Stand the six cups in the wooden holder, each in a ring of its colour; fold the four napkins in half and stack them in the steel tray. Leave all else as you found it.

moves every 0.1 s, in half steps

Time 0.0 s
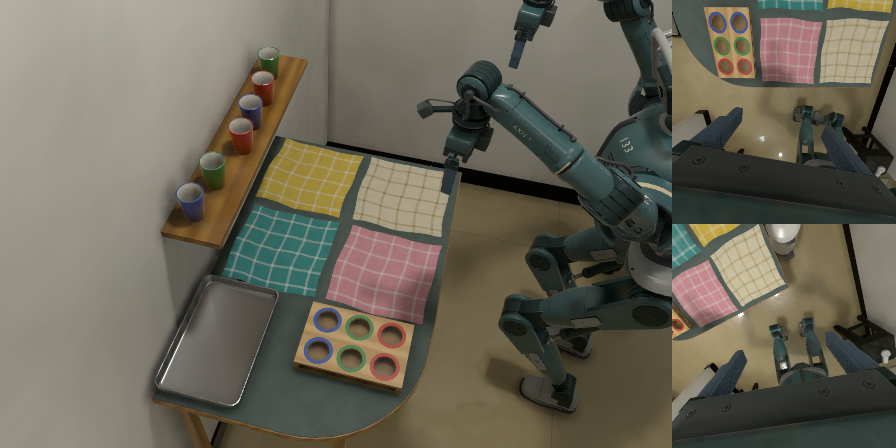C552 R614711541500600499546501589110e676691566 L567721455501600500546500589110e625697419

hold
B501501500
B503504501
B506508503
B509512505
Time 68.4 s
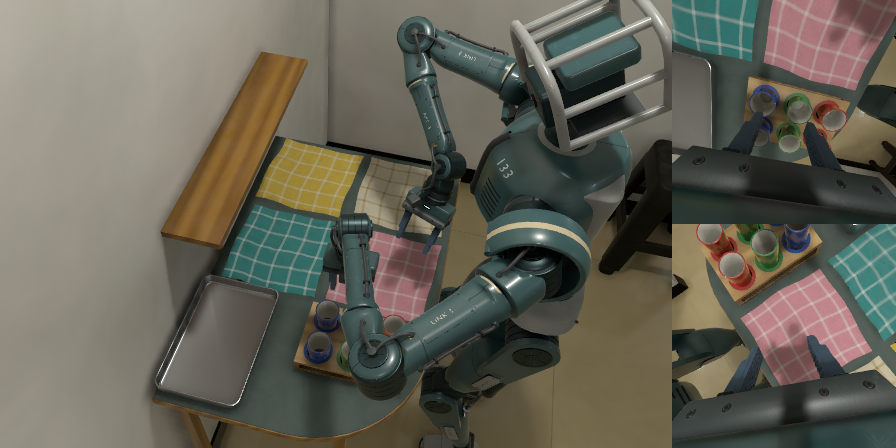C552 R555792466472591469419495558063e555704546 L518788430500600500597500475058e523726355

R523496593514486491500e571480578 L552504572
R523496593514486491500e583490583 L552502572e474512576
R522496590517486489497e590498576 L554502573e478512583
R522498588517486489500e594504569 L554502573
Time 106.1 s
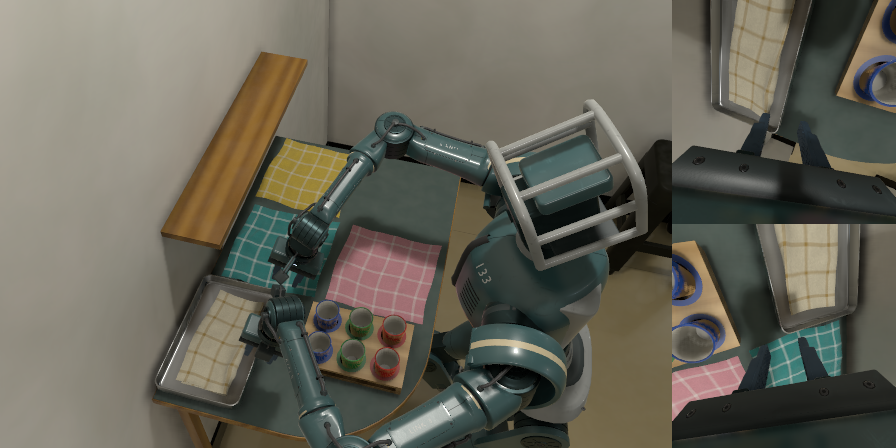C552 R479798443472596507407471524040e540735498 L468799395472596507593529476040e512747321

R511490504499500494500 L511490504497500493500
R506496501
hold
L500500500
hold
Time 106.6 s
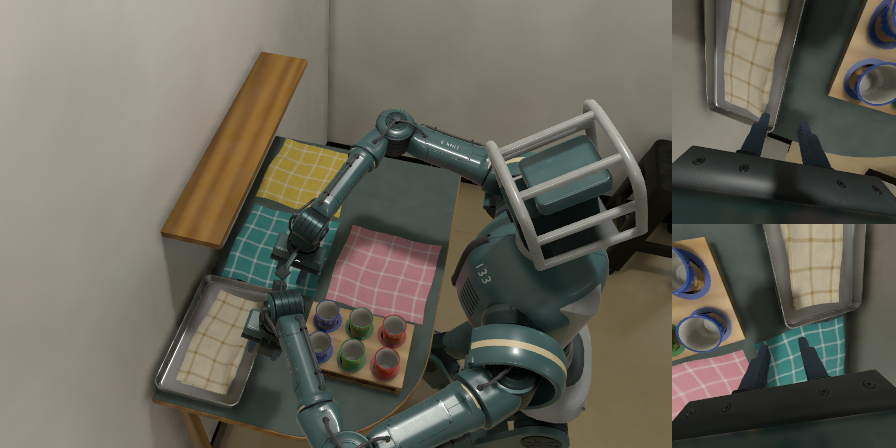C552 R481797443475597507407474524040e540734499 L470798396475597506593526475040e511746322

R504500503 L504500503
R509500508498500498500 L509500508500500498500
R521502519 L521502519501500496500
R533502527499500496500 L533502527499500496500
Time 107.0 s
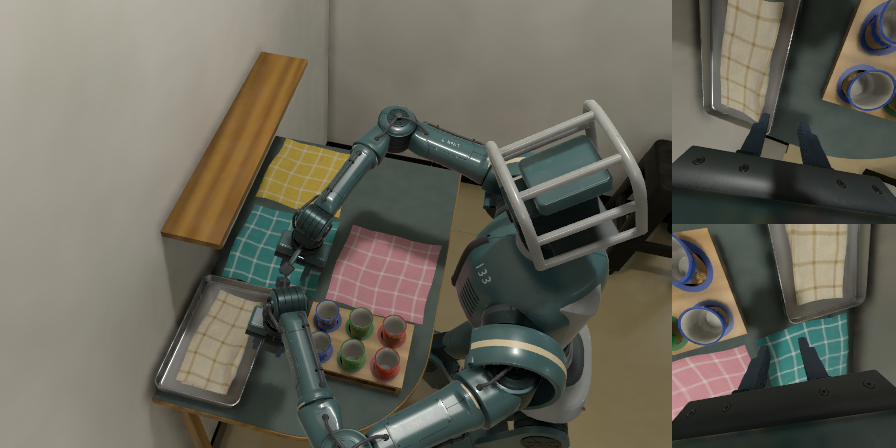C552 R484797446476597506406475524040e541734501 L473798398477597506594524476040e511746323

R546502536497500493503 L544500536497500493503
R556500544498500491500 L552500546498500491500
R565502550498500489500 L561502552498500491500
R572502556498500489500e548496561 L568504557498500489500e485498552
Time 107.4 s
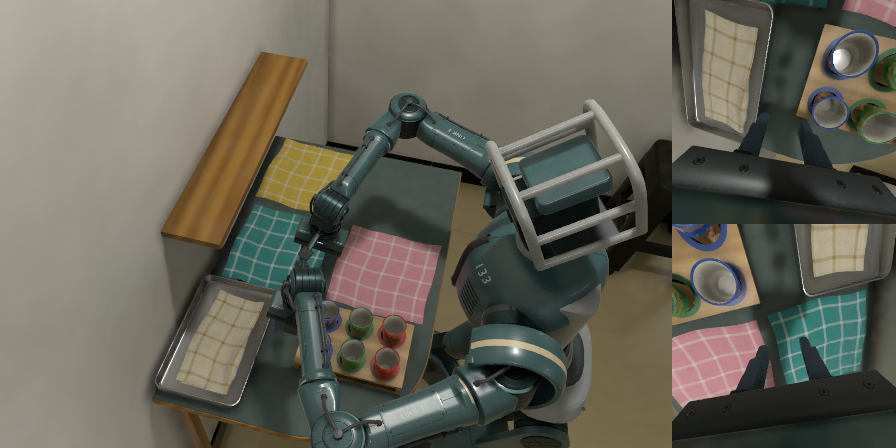C552 R497797456482598505405482525043e548734513 L485798409482598505595518475043e508747330

R578502559496500489500e558492565 L571502560498500489500
R579502562496500489500 L577502563498500489500
R581504562497500487500 L579504563496500489500
R581504562499500487500 L577504563496500489500
